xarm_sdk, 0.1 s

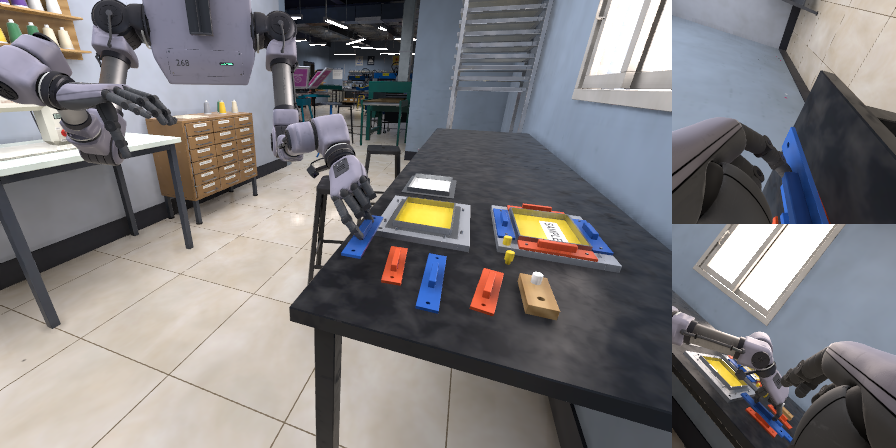R 487 -92 1034, 11 55 -83, 17 81 56, 96, tips 15 -12 123, 26 105 124, 5 106 125, -16 106 122, -40 102 103. L 657 310 877, 34 49 -80, -88 48 -8, 42, tips 13 -7 124, 24 -85 126, 5 -44 65, -12 -41 58, -27 -39 52. Base. Camera 1203 101 1132, -88 24 -40, 26 97 2
right.set_servo_cartesian([486.6, -92.1, 1033.7, 145.9, 0.0, 168.4])
right.set_gripper_position(850)
right.move_thumb(15.0, -12.1, 123.1)
right.move_index(25.9, 105.4, 124.4)
right.move_middle(5.0, 106.3, 125.3)
right.move_ring(-16.1, 106.2, 121.7)
right.move_little(-39.7, 102.0, 103.2)
left.set_servo_cartesian([656.6, 310.3, 877.4, -174.2, 36.4, -115.1])
left.set_gripper_position(373)
left.move_thumb(13.2, -7.4, 124.4)
left.move_index(24.0, -85.2, 125.5)
left.move_middle(5.0, -43.7, 64.8)
left.move_ring(-11.6, -41.1, 57.5)
left.move_little(-27.4, -38.6, 52.4)
base.move(0.0, 0.0, 0.0)

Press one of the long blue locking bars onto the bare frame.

left.set_servo_cartesian([656.7, 310.1, 877.4, -174.2, 36.4, -115.1])
left.set_gripper_position(238)
left.move_thumb(19.1, -38.4, 120.4)
left.move_index(22.0, -56.7, 120.7)
left.move_middle(5.0, -44.7, 63.2)
left.move_ring(-11.5, -41.6, 56.4)
left.move_little(-27.3, -39.5, 50.8)
